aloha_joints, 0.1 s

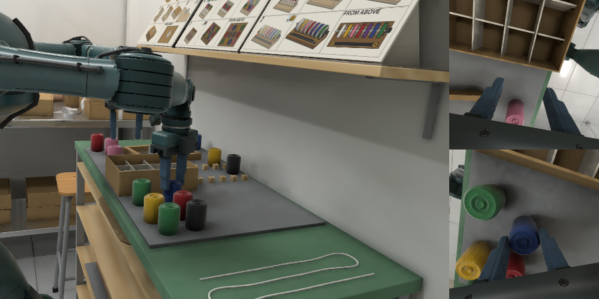R joints 89 21 -97 94 -91 83 -57, 454 -45 69, 0 1 -100, 77 63 0, 41. L joints 92 58 -90 125 -88 91 -13, 365 211 125, -1 0 -100, -99 -16 1, 57. Torso joints 386. Base. Camera 274 -961 369, 30 93 -22, 95 -29 9
[1.602, 1.007, -1.563, 2.182, -1.531, 1.594, -0.231, 0.52, 1.556, 0.375, -1.688, 1.637, -1.589, 1.442, -0.992, 0.37, 0.386, 0.000, 0.000, 0.000]

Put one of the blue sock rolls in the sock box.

[1.577, 1.075, -1.575, 2.196, -1.562, 1.576, -0.356, 0.52, 1.579, 0.367, -1.668, 1.643, -1.566, 1.469, -0.962, 0.28, 0.395, 0.000, 0.000, 0.000]
